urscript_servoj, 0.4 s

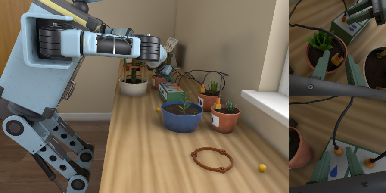R joints 115 -3 -103 79 47 -51 68, 586 171 98, 58 41 -70, 57 -82 -1, 33. L joints 127 80 -108 108 120 -43 -46, 514 331 147, 39 -61 -69, -85 -53 0, 33. Torso joints 389. Base. Camera 281 -1085 418, 12 94 -32, 99 -11 3
servoj([2.0041, -0.0471, -1.7946, 1.3868, 0.8171, -0.8907, 1.1829]) # right
rq_move(179) # right
servoj([2.2091, 1.3979, -1.8833, 1.8935, 2.0891, -0.7431, -0.7983]) # left
rq_move(179) # left
set_torso([0.389])
set_base([0.000, 0.000, 0.0000])

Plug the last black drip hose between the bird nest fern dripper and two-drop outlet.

servoj([2.0855, 0.0724, -1.7631, 1.6481, 0.8189, -1.0035, 1.2687]) # right
rq_move(84) # right
servoj([2.2801, 1.5148, -1.8162, 1.9297, 2.1100, -0.9005, -0.7963]) # left
rq_move(76) # left
